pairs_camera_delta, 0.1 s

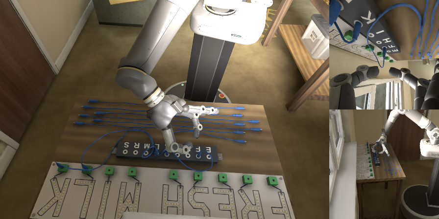R 92 101 596, 65 72 25, 55 -67 50, 23, tips 0 -24 158, 30 125 157, 0 22 160, -30 124 158. Base. Camera 645, 2 -58 -82

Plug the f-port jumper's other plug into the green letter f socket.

position x=+16 y=-17 z=-15 rotation rx=+1.0 ry=-1.6 rz=-1.6 grip=-1 thumb thumb_x=+0 thumb_y=+0 thumb_z=+0 index index_x=+0 index_y=+0 index_z=+0 middle middle_x=+0 middle_y=+0 middle_z=+0 ring ring_x=+0 ring_y=+1 ring_z=-1 | base forward=+0 left=+0 turn_left=+0.0
